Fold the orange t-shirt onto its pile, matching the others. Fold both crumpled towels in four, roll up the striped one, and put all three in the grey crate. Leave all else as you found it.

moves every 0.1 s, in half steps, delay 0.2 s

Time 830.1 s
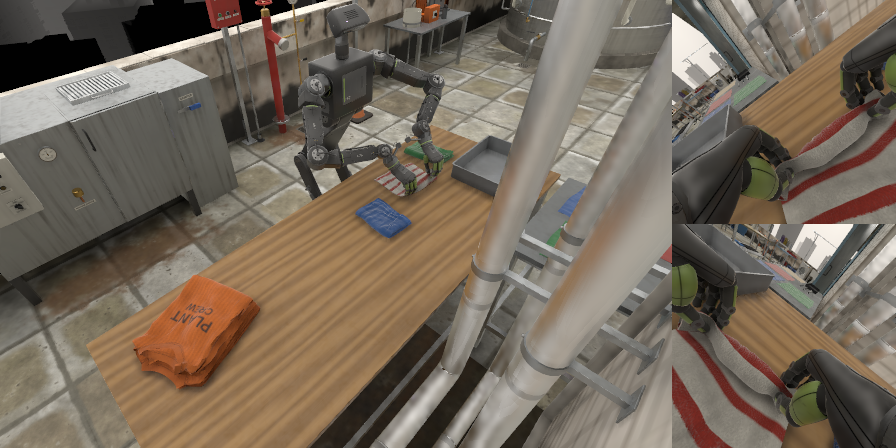C543 R577766595517599500580487441004t517543621i520563626m504561626r487557622l472557609e473719594 L607766623500599484441513580003t518457622i522439626m504440625r488444622l472443610e618697719

R514496486490500490500 L511496489490500490500
R516496484490500490500 L511496489489500492500
R516498484490500490500r500498499 L513496487489500492500t501478489
R516498484492500492500i499480493 L513498487492500492500
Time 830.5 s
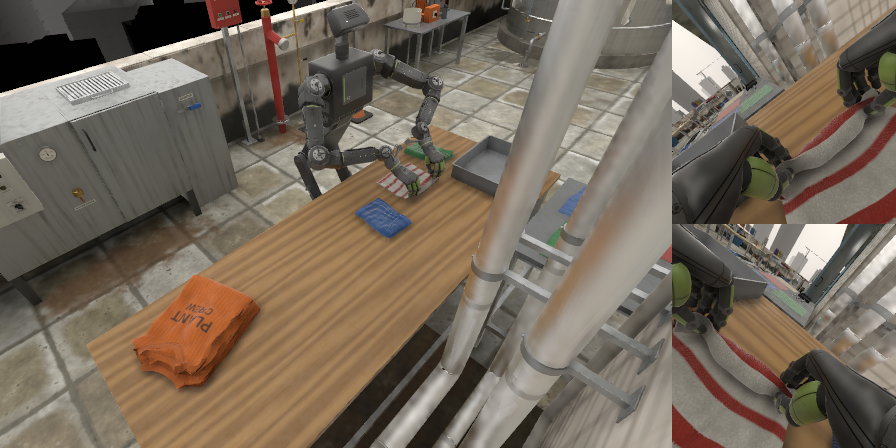C543 R581765591524597492578476443004t517543621i521563626m503561626r488556623l472557609e474720595 L610765619508597476443524578002t518457622i523439626m503440625r487445622l472444610e617700719

R508498492494500494500 L506498492494500494500
Rl500499500
hold
hold
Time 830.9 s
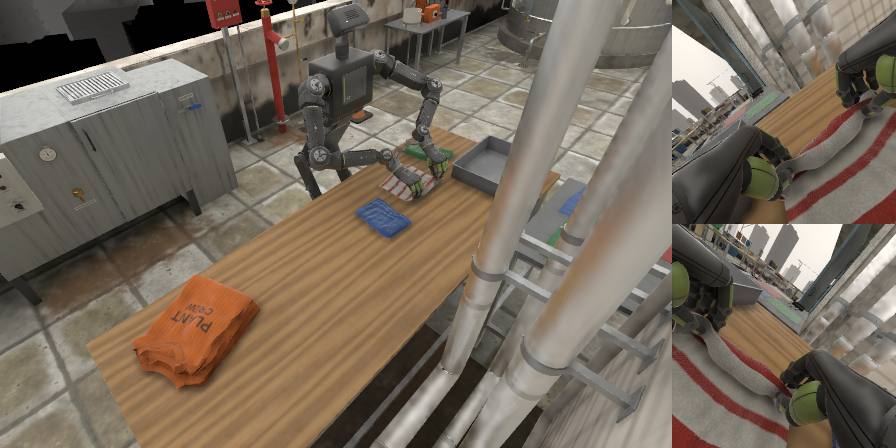C543 R584765588529595488577469444004t517543621i521563626m503561626r487556622l472557609e475722596 L613765617513595471444531577002t518457622i523439626m503440625r487445622l472444610e616702719

Rm501489495
R499498501499500499500 L500498503499500499500
R494500506492500492500m501490496 L497498506492500492500
R490500510484500484500 L492498508484500484500e493522513
R487500513482500482500r500497499 L489498511482500482500
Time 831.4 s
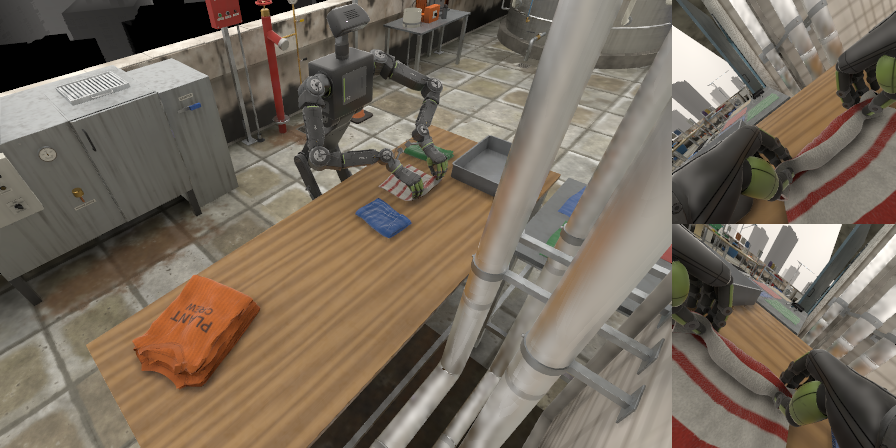C543 R584765588530594486577467445004t517543621i522563626m503561626r487556622l472556609e474723597 L613765617514594469445533576002t518457622i523439626m503440625r487445622l472444610e615703720

R490498513480500480500m501489495 L489498511480498480500
R490500513480500480500t501521490 L489500511480498480500
R489502514480498480500 L486502511480500480500
R487502513482500482500i498479492e477524525 L487502513482500482500
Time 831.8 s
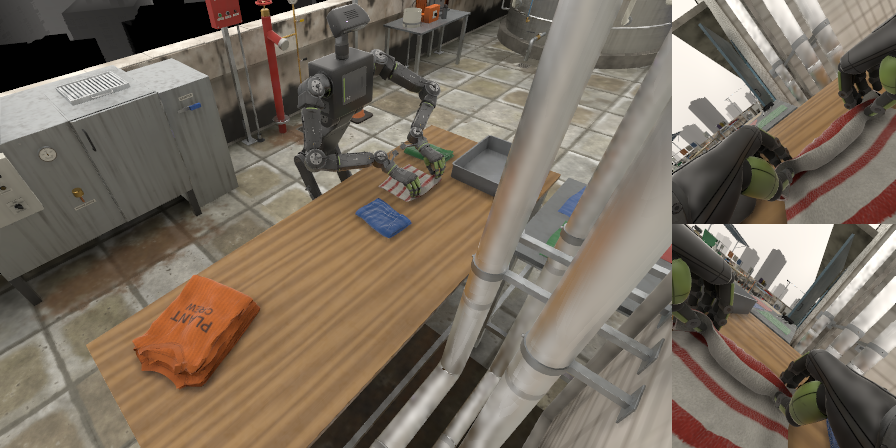C543 R582765589541588475572452449004t517543621i522563626m504561626r487556622l472556609e469728601 L611765618525588459449548571002t518456622i523438626m503440625r487445622l472444610e614708723

R486502514483500483500 L487502513483500483500
R486502514483500483500 L487502513483500483500e487520507
R486504514484500484500 L486502514483500483500
R489504514484500484500 L484502513483500486500
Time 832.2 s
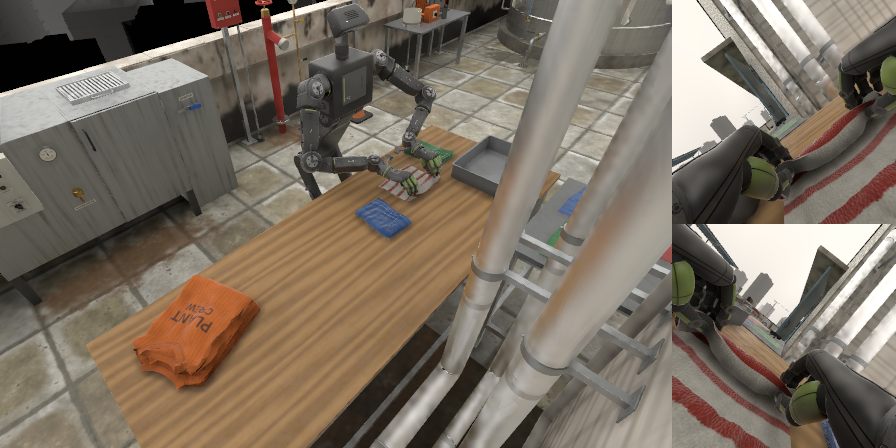C543 R580765592553577464564436457003t517544621i520563626m504561626r487555622l472556609e464733607 L609765620536577448457564564002t518456622i523438626m503440625r487445622l472444610e610715726

R489504514486500486500 L484504513486500489500
R487502513492500492500 L489502511492500492500
R489502511496500496500 L490502513496500496500
R489502511497500497500 L489504511497500497500
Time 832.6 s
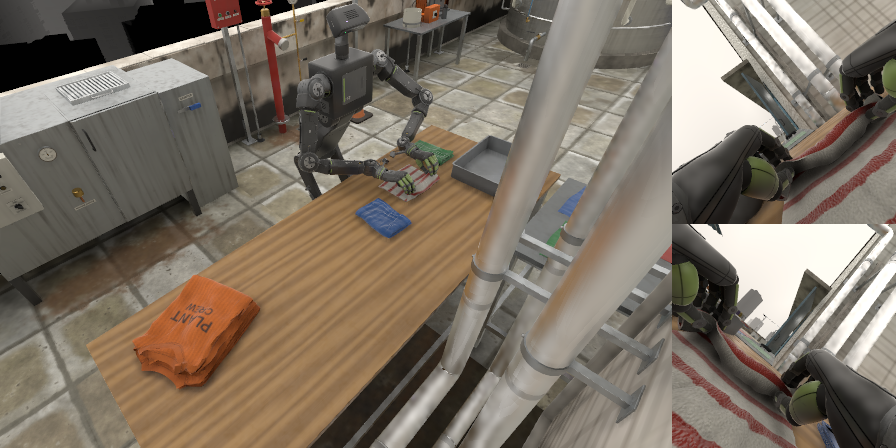C543 R578766594561566456556425465003t517544621i519563626m504561626r487555622l472556609e460737613 L607766623544566439465575556002t518456622i523438626m503440625r487445622l472444610e607719728

R489502511497500497500 L489504511497500497500
hold
hold
hold
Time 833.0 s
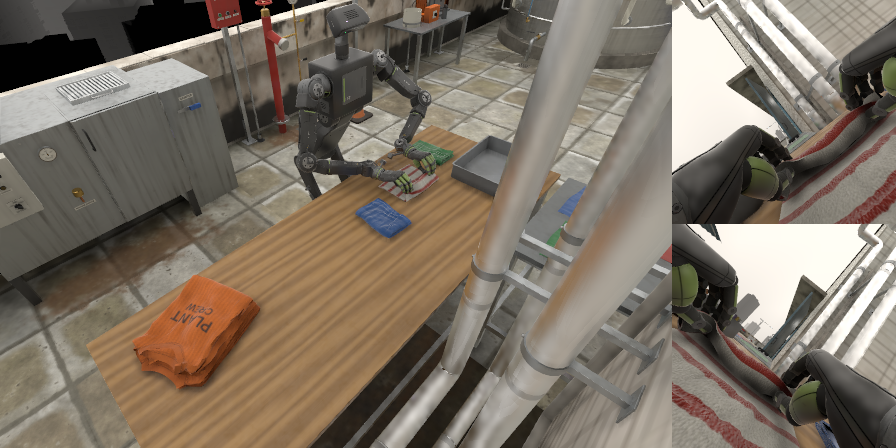C543 R576766596562564454554423467003t517544621i519563626m504561626r487555622l472556609e458738615 L604767625546563437467577554002t518456621i523438626m503440625r487445622l472444610e606721729

hold
R499498501
Rt501517492i501481493m500490496r500499499
Rt500505498i501488496m500495497r500503500l500505500
Rt498491502i501498498m500501498r500508499l500508500
Rt498486504i500501499m501503499r501508499
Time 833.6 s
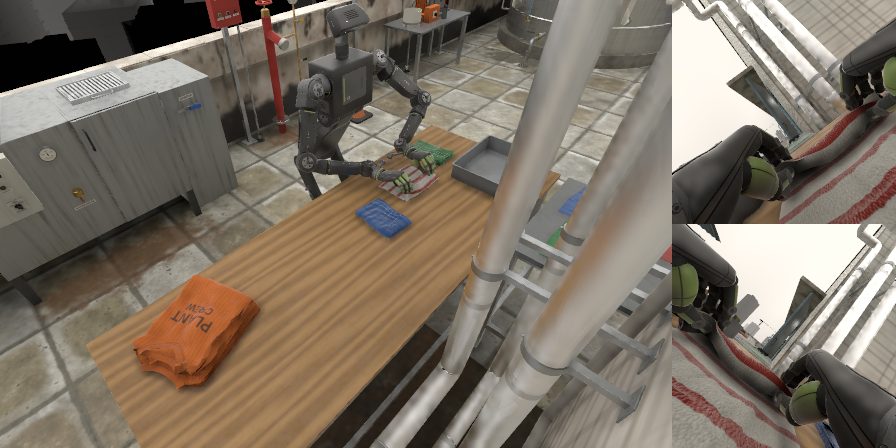C543 R575766597563563454554423467004t517544621i521563627m503561627r487557622l472557609e458738615 L604767625546563437467577554002t518456621i523438626m503440625r487445622l472444610e606721729

Rt498485503r501506500l500507500
Rt498489502i500502500
Rt499497500r500501500
Rt500501500
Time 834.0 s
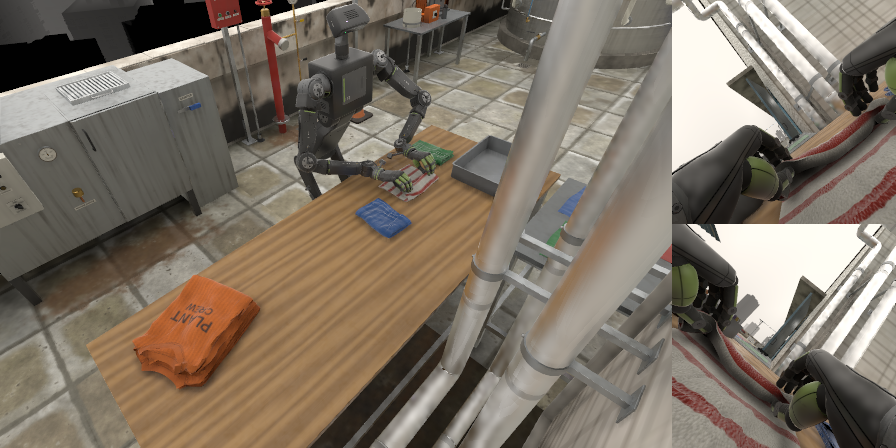C543 R575766597563563454554423467021t515528625i521564625m504564625r488565622l472566609e458738615 L604767625546563437467577554002t518456621i523438626m503440625r487445622l472444610e606721729

R497496500504500504500
R499490499514500514500
R499484499520500520500t500501500
R500484500521500521500
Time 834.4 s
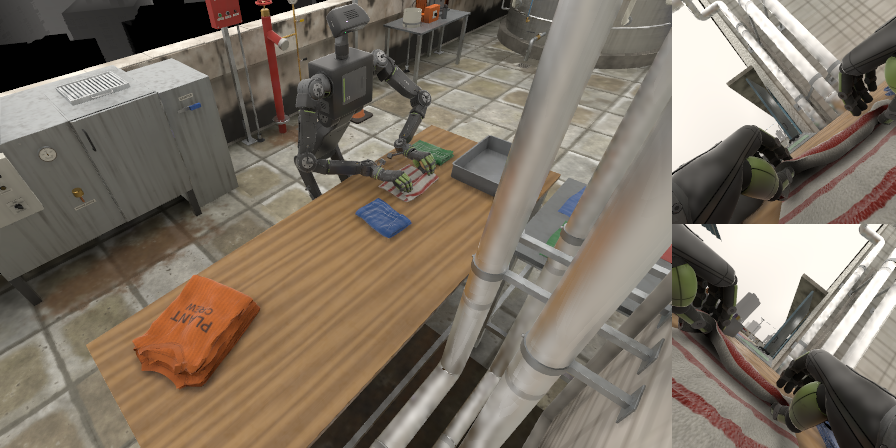C543 R575766596559568457558427463021t515528625i521564625m504564625r488565621l472567609e458738614 L604767625546563437467577554002t518456621i523438626m503440625r487445622l472444610e606721729

R501486499523500523500t500498500i500503500m500503500r500503500l501503500
R501490499523500523500
R501490499523500523500t500495500i500505500m500505500r500505500l500505500
R503492497523500523500e528468460
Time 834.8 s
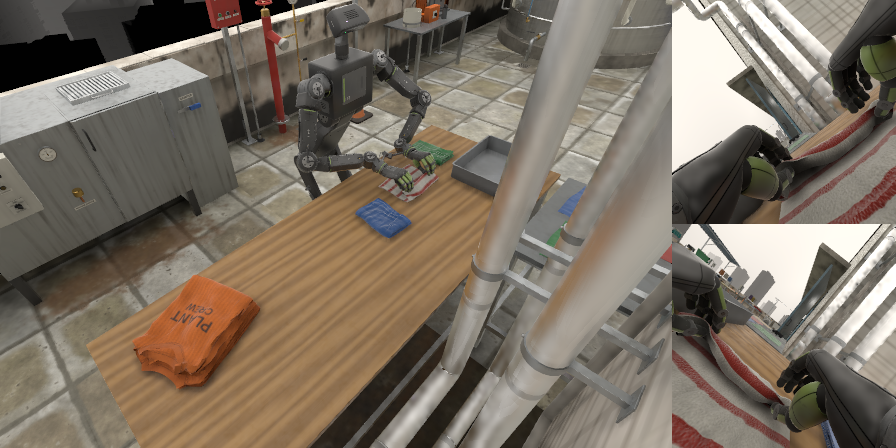C543 R575764596547583470568445453024t515527625i521567625m504567625r488567621l473569609e461733607 L604767625546563437467577554002t518456621i523438626m503440625r487445622l472444610e606721729

R504494496523500523500t500495500i500505500m500505500r500505500l500505500
R506494494523500523500
R507494493523500523500t500496500i500504500m500504500r500504500l500504500
R507496493523502523500
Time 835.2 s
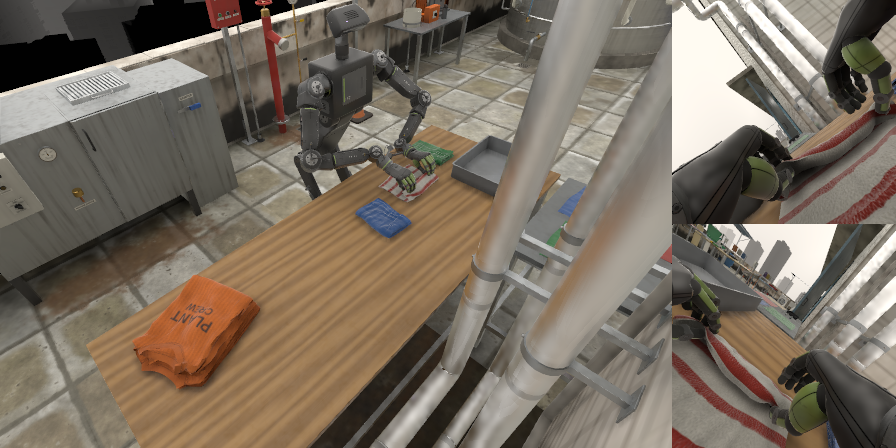C543 R576764596531594485576466445035t515522625i521572625m504572625r488573621l473575610e467726599 L604767625546563437467577554002t518456621i523438626m503440625r487445622l472444610e606721729

R508498492523502523500t500496500i500503500m500503500r500503500l500503500
R510500490524500521500
R510502490524500521500t501496500i500503500m500503500r500503500l500503500
R508502492523500523500
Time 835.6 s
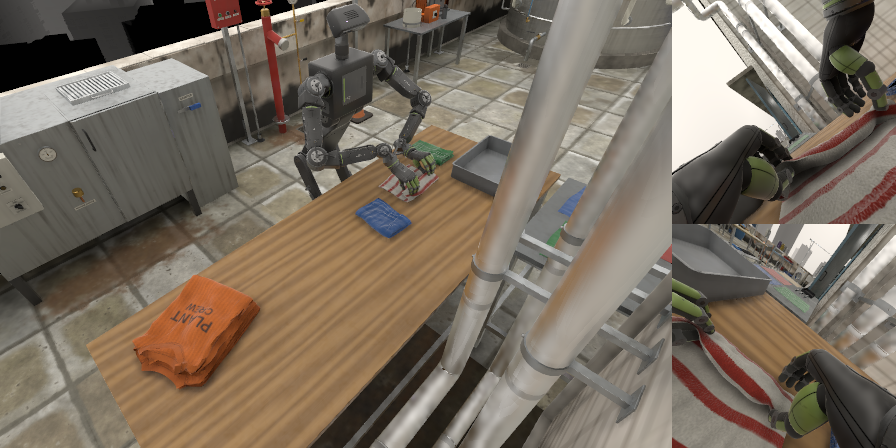C543 R577764594515599502580489441042t514518625i521576625m504576626r488576622l472578610e474721595 L604767625546563437467577554002t518456621i523438626m503440625r487445622l472444610e606721729

R507504493523500523500i500502500m500502500r500502500
R506504494523500523500t500499500e542476494
R503504497521502521500e541478496
R501506499521502521500
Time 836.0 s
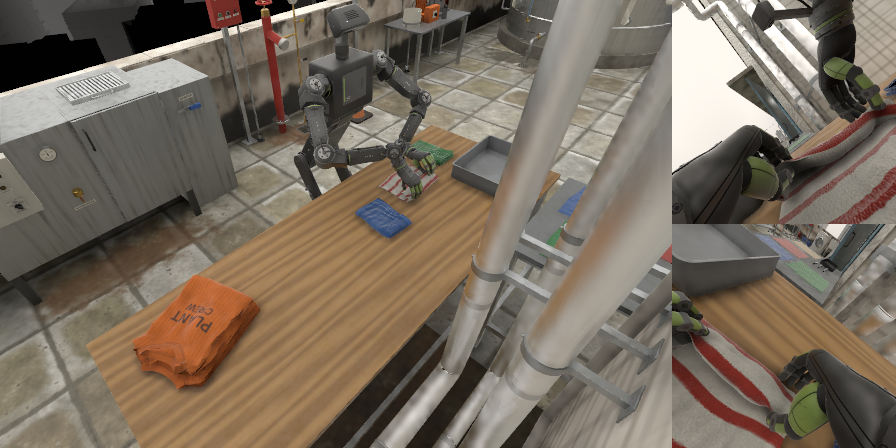C543 R579766593497598519580514442047t515516625i521578625m504578626r488578621l472580610e483716594 L604767625546563437467577554002t518456621i523438626m503440625r487445622l472444610e606721729

R501510499523500523500
R503508497523500523500
R500506500517500517500
R499502501
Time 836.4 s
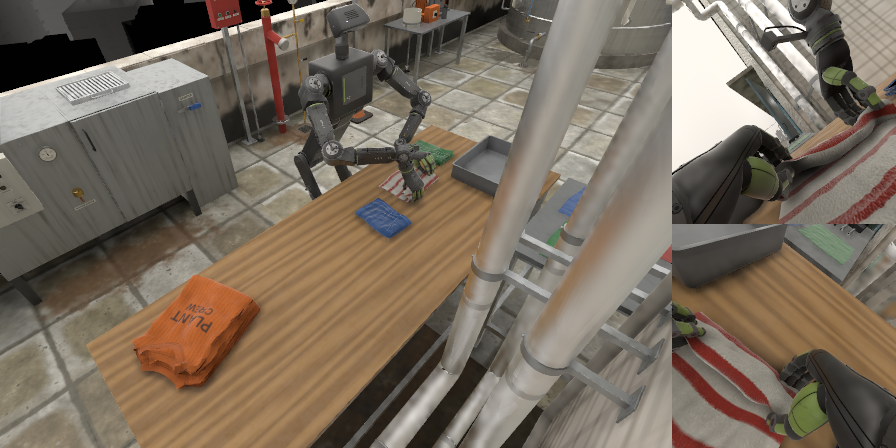C543 R579768593481591536575537446048t515515625i521578625m504578626r488579621l472580610e493713594 L604767625546563437467577554002t518456621i523438626m503440625r487445622l472444610e606721729

hold
hold
R499500499501500501500t500504500i500498500m500499500r500494500l500494500
R501498496503500503500t500512498i500495499m500497499
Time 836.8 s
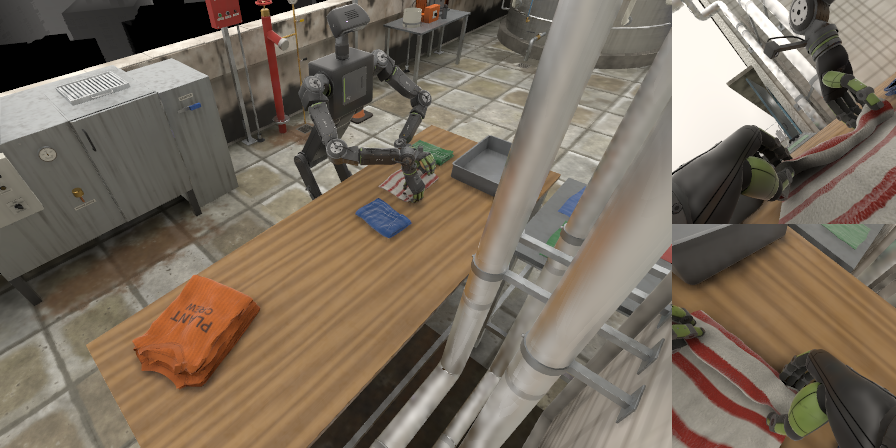C543 R579768593478590539574541447048t515515625i521578625m504578625r488579621l472580610e495713595 L604767625546563437467577554002t518456621i523438626m503440625r487445622l472444610e606721729

R503500497503500503500t500505500i500495500m500495500r500495500l500497500
R503502497t500504500i500496500r500495500l500496500
R501500499497500497500t500502501i500497501m500496501r500495500
R499500501494500494500t500503500i500496500m500496500r500495500l500496500
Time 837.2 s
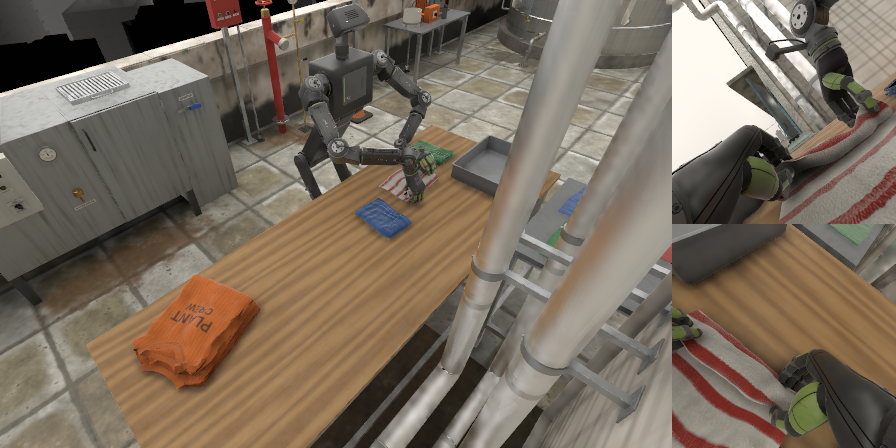C543 R580769592476588540573543448035t515523624i521573625m504573625r488572622l472574610e497712596 L605767625546563437467577554002t518456621i523438626m503440625r487445622l472444610e606721729

R497502503493500493500t500504500i500496500m500495500r500496500l500495500
R497502503493500493500t500505500i500495500m500495500r500495500l500495500
R497502500492500492500i500496500m500495500r500495500l500494500
R497500500490500490500t500505500i500495500m500495500r500495500l501494500 L499498501
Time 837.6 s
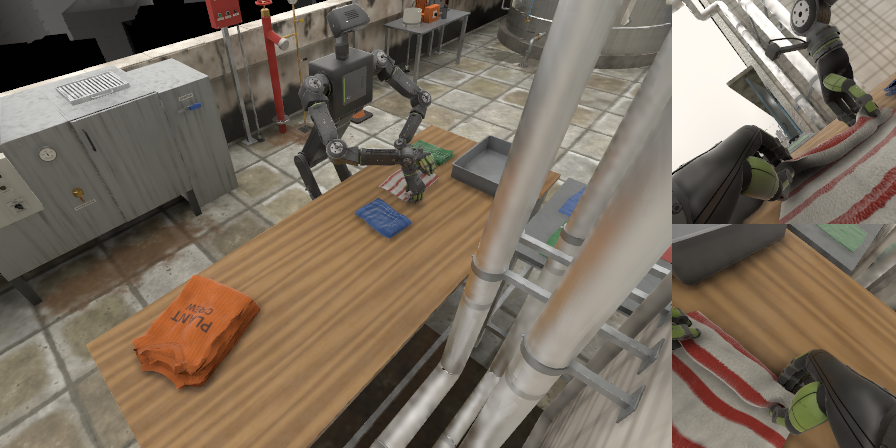C543 R580769592480591537575538446027t515526624i521569625m504568625r488566622l472569610e495713595 L604767625546563437467577554002t518456621i523438626m503440625r487445622l472444610e606721729

R499500501493500493500t500505500i500495500m500495500r500495500l501494500
Rt500505500i500495500m500495500r500495500l500494500
R499500501501500501500t500505500i500495500m500495500r500495500l500494500
R500498500503500503500t500505500i500495500m500495500r500495500l500494499
